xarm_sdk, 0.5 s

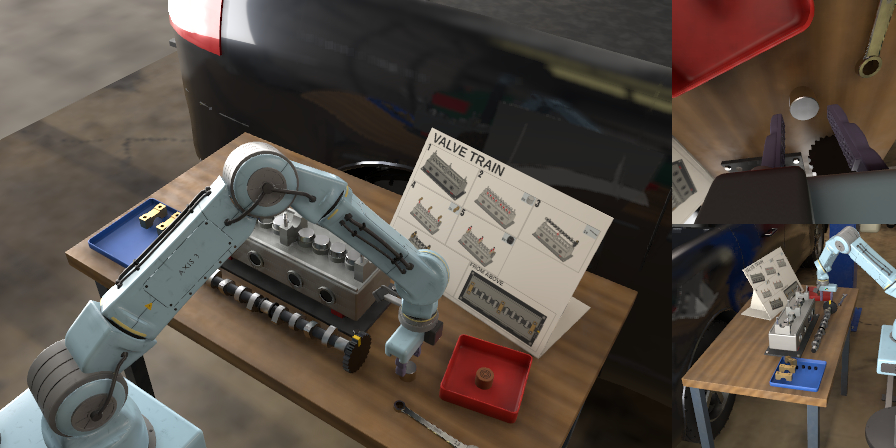R 521 -321 46, 0 0 -100, -100 0 0, 44. Base. Camera -224 -666 1030, 63 44 -64, 57 -82 0
arm.set_servo_cartesian([520.7, -321.2, 46.0, -179.7, -0.2, -90.1])
arm.set_gripper_position(515)
base.move(0.0, 0.0, 0.0)

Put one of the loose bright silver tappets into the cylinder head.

arm.set_servo_cartesian([516.9, -322.4, 34.4, -179.8, -0.2, -90.1])
base.move(0.0, -0.1, 0.0)
